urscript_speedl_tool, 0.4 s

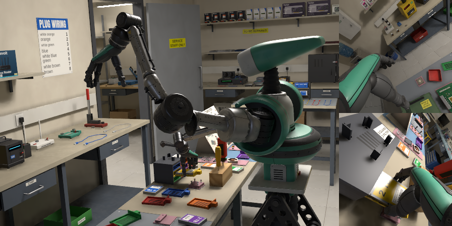R 60 692 2100, 5 100 -2, 47 0 88, 70, tips 15 3 125, 24 88 125, 7 89 125, -10 43 56, -22 42 51. L -212 138 1393, 0 100 0, 91 0 -41, 96, tips 15 12 123, 21 -106 124, 4 -106 125, -13 -107 122, -28 -104 102. Base. Camera 763, -1 18 98, 100 6 0

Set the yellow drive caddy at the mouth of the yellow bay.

speedl(in_tool([0.020, -0.002, 0.000, 0.00, 0.01, -0.01]), a=5) # right
rq_move(107) # right
set_thumb([0.000, 0.000, 0.000]) # right
set_index([0.000, 0.000, 0.000]) # right
set_middle([0.000, 0.000, 0.000]) # right
set_ring([0.000, 0.000, 0.000]) # right
set_little([0.000, 0.000, 0.000]) # right
speedl(in_tool([0.000, 0.000, 0.000, 0.00, 0.00, 0.00]), a=5) # left
rq_move(0) # left
set_thumb([0.000, 0.000, 0.000]) # left
set_index([0.000, 0.000, 0.000]) # left
set_middle([0.000, 0.000, 0.000]) # left
set_ring([0.000, 0.000, 0.000]) # left
set_little([0.000, 0.000, 0.000]) # left
set_base([0.000, 0.000, 0.000])
